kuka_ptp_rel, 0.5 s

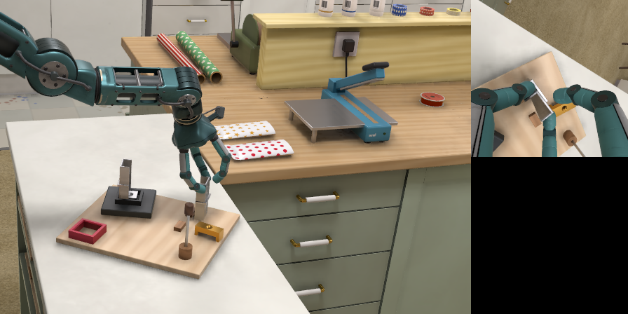R joints -15 48 38 30 -70 78, 668 186 105, 37 -11 -92, 21 -96 20, 33, tips 0 -30 152, 13 7 146, -26 15 152. Torso joints 812. Base. Camera 524 -1317 877, 12 90 -43, 99 -9 9

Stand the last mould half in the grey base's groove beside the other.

PTP_REL {A1 0.00, A2 -1.20, A3 7.92, A4 -1.02, A5 -5.85, A6 3.49}
GRIP(14.7)
SET_thumb({thumb_x 0.0, thumb_y 2.3, thumb_z -0.6})
SET_index({index_x -1.2, index_y -1.4, index_z -0.3})
SET_middle({middle_x 2.5, middle_y -1.9, middle_z -0.8})
